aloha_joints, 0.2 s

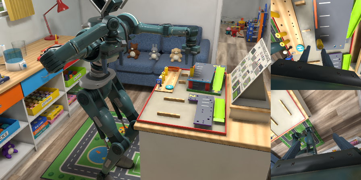R joints 139 86 -101 138 -58 112 -111, 239 -313 347, 0 -1 -100, -19 -98 1, 110. L joints 69 49 -63 98 -102 101 119, 483 258 188, 1 -1 -100, 96 -27 1, 38. Torso joints 392. Base. Camera 812 -1291 800, -38 80 -46, 91 41 -3
[1.207, 0.854, -1.107, 1.704, -1.787, 1.765, 2.074, 0.34, 2.427, 1.499, -1.770, 2.415, -1.015, 1.951, -1.930, 1.00, 0.392, 0.000, 0.000, 0.000]

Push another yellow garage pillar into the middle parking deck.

[1.138, 0.965, -1.097, 1.936, -1.760, 1.746, 2.108, 0.34, 2.427, 1.499, -1.770, 2.415, -1.015, 1.951, -1.930, 1.00, 0.392, 0.000, 0.000, 0.000]
